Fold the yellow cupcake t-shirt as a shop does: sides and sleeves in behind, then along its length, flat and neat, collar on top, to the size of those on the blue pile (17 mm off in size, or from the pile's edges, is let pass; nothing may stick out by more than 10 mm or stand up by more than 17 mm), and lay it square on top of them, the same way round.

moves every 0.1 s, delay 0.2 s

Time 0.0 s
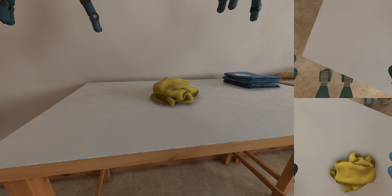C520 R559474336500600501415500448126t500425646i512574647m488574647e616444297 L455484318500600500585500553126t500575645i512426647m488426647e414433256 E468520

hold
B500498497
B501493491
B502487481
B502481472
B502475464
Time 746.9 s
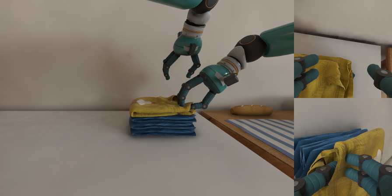C510 R529521340428569505431428491005t500488645i512510647m488510647e617470278 L530498367493579561599500512070t500544646i512458647m488457647e468453297 E500510

Rt500504500i500495500m500494500
Rt500505500i500494500m500493499
Rt500506500i500494500
Rt500504498i500496498
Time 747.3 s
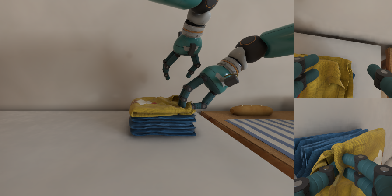C510 R530522340428569505431428491000t500491646i512506647m488506648e617471278 L530498367493579561599500512070t500544646i512458647m488457647e468453297 E500510

Rt500510496i500491496m500490496
Rt500515493i500488494m500486494
Rt500516492i500487494m500485493
R501500500
hold
Rt500515493
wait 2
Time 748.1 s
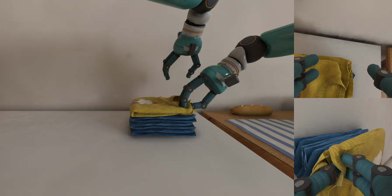C510 R530522340428569505431428491000t500492646i512504648m488504648e617471278 L530498367493579561599500512070t500544646i512458647m488457647e468453297 E500510

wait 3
R500498500
R500496500
R500496501
R501497501500500501500
R501498501499500502500
R502500501499500502500
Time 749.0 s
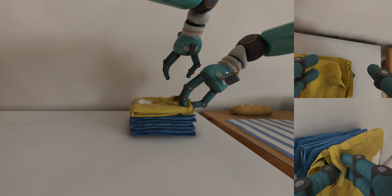C510 R530521340428569505431428491000t500492646i512504648m488504648e617470278 L530498367493579561599500512070t500544646i512458647m488457647e468453297 E500510

R503501501500500502500
R503500501500500502500
R504500501500500503500
R504500501
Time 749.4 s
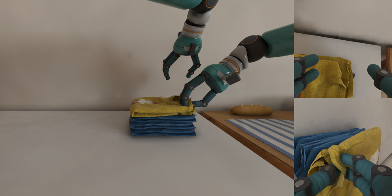C510 R531520341426567504433426492000t500492646i512504648m488504648e618471278 L530499367493579561599500512070t500544646i512458647m488457647e468453297 E500510

R503500500500500502500
R502500500
R502501500
hold
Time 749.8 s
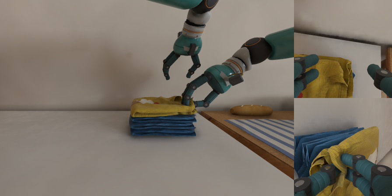C510 R532520341423564504436424492000t500492646i512504648m488504648e619472277 L530498367493579561599500512070t500544646i512458647m488457647e468453297 E500510

hold
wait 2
R500500500499501501500t500514493i500489495m500487494
Rt500506496i500496497m500495496
R501500501500500501500t500497498i500506498m500505498
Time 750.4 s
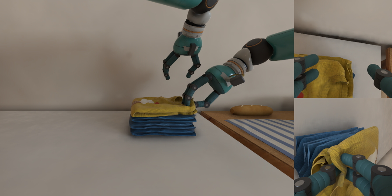C510 R532520341423564504436424492000t500492646i512504648m488504648e619473277 L530498367493579561599500512070t500544646i512458647m488457647e468453297 E500510

Rt500492499i500511499m500510498
R500500500500500502500t500491500i500512500m500511499
Ri500508501
R500500500500500501500t500497500i500503500m500504500
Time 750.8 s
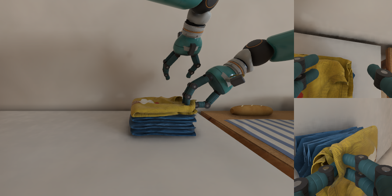C510 R533520341422563504437423493001t500490645i512508646m488508646e619473277 L530499367493579561599500512070t500544646i512458647m488457647e468453297 E500510

R500499500500500501500
Re500497500
Rm500499500
hold
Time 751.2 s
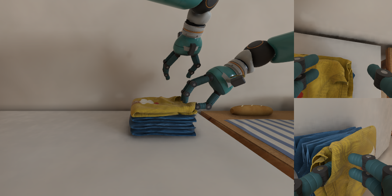C510 R533520341421561504439421493015t500483645i512515646m488516646e619474276 L530498367493579561599500512070t500544646i512458647m488457647e468453297 E500510

hold
R503501500i500501500m500501500
R505500500
R506500501
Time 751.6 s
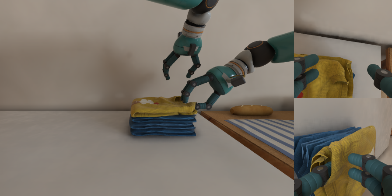C510 R533520341421561504439421493015t500483645i512515646m488515646e619473276 L530499367493579561599500512070t500544646i512458647m488457647e468453297 E500510

R507500501
R508500501
R508499501t500497500i500502500m500502500
R508499500
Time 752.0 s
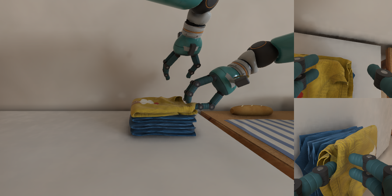C510 R536520341421561504439421493016t500483645i512516646m488516646e620473275 L530499367493579561599500512070t500544646i512458647m488457647e468453297 E500510

R509500501500500499500
R509500501
R509499501500500498500
R508498501
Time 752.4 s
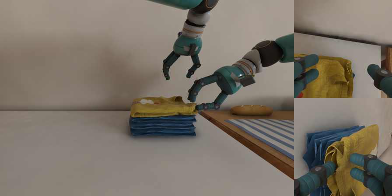C510 R539520342421561504438422493020t500481645i512518646m488518646e621473274 L530499367493579561599500512070t500544646i512458647m488457647e468453297 E500510

R507498502500500499500
R506499501500500499500
R505499501
hold
